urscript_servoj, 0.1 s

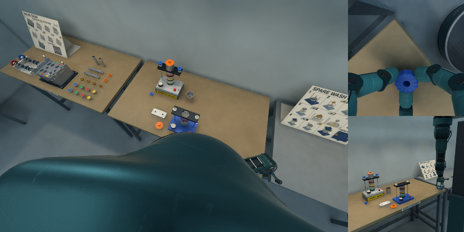R joints 60 27 46 -17 -35 -154, 308 -437 21, 0 0 -100, -25 97 0, 23, tips 0 -19 152, 18 10 151, -16 9 152. Torso joints 818. Base. Camera 90 18 892, 43 13 -89, 29 -96 0
servoj([1.0516, 0.4627, 0.8050, -0.3015, -0.6038, -2.6877])
rq_move(216)
set_thumb([0.000, -0.019, 0.152])
set_index([0.018, 0.010, 0.151])
set_middle([-0.016, 0.009, 0.152])
set_torso([0.818])
set_base([0.000, 0.000, 0.0000])

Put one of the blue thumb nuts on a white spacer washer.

servoj([1.0515, 0.4597, 0.8152, -0.2989, -0.6102, -2.6916])
rq_move(242)
set_thumb([0.000, -0.001, 0.143])
set_index([-0.005, -0.003, 0.138])
set_middle([0.006, -0.004, 0.137])
set_base([0.000, 0.000, 0.0001])
